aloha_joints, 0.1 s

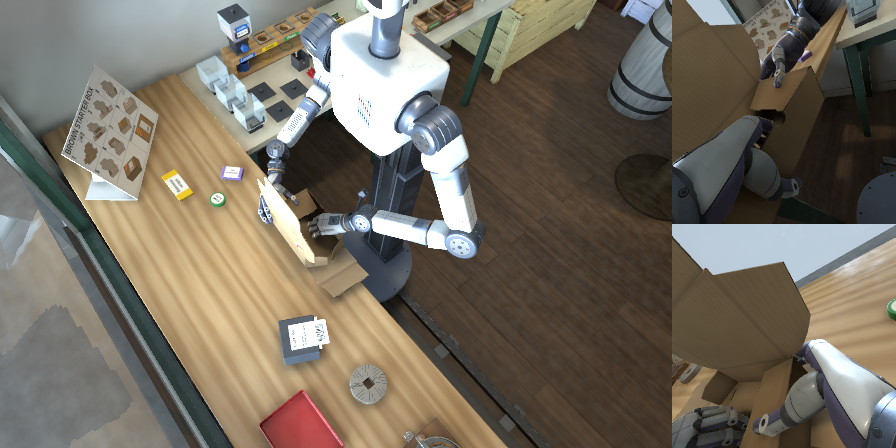R joints -26 20 -10 95 99 -32 -17, 342 -115 862, 5 92 -40, 99 -11 -13, 96, tips 25 -12 122, 21 95 127, 4 106 125, -12 107 121, -28 104 102. L joints -4 36 -64 106 -8 -27 33, 248 14 810, 4 -20 -98, -66 73 -18, 60, tips 15 -12 124, 21 -84 125, 4 -90 124, -12 -83 121, -28 -82 109. Torso joints 883. Base. Camera 759 661 2244, -33 -39 -86, -77 63 2
[-0.075, 0.625, -1.125, 1.858, -0.143, -0.463, 0.584, 0.62, 0.015, -0.012, 0.124, 0.021, -0.084, 0.125, 0.004, -0.090, 0.124, -0.012, -0.083, 0.121, -0.028, -0.082, 0.109, -0.454, 0.354, -0.166, 1.661, 1.725, -0.550, -0.290, 1.00, 0.025, -0.012, 0.122, 0.021, 0.095, 0.127, 0.004, 0.106, 0.125, -0.012, 0.107, 0.121, -0.028, 0.104, 0.102, 0.883, 0.000, 0.000, 0.000]

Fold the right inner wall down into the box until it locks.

[-0.042, 0.623, -1.156, 1.829, -0.088, -0.490, 0.579, 0.61, 0.015, -0.009, 0.125, 0.021, -0.087, 0.126, 0.004, -0.090, 0.126, -0.013, -0.085, 0.122, -0.028, -0.084, 0.109, -0.453, 0.334, -0.156, 1.646, 1.740, -0.550, -0.340, 1.00, 0.014, -0.008, 0.122, 0.021, 0.106, 0.124, 0.004, 0.106, 0.125, -0.012, 0.107, 0.121, -0.028, 0.105, 0.102, 0.882, 0.000, 0.000, 0.000]
